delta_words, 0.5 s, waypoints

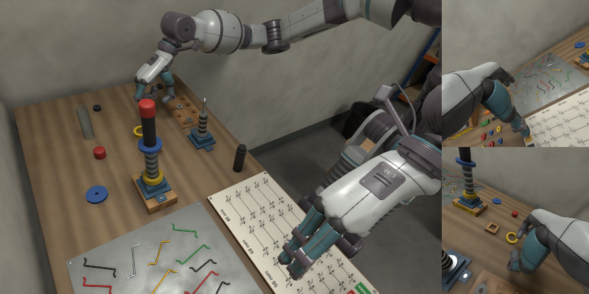R -145 565 753, 12 98 -18, -80 -1 -60, 19, tips 24 31 133, 26 86 135, 9 54 92. L 203 389 220, 0 100 0, 84 0 55, 119, tips 21 13 152, 30 -130 154, 6 -130 154. Base. Camera 644, 8 69 72, 99 -11 0

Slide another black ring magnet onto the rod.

R left 180 down 43 away 60 tipnear 5 cw 24 tipright 3t500500500i500500500m500500500 L right 0 B500500500
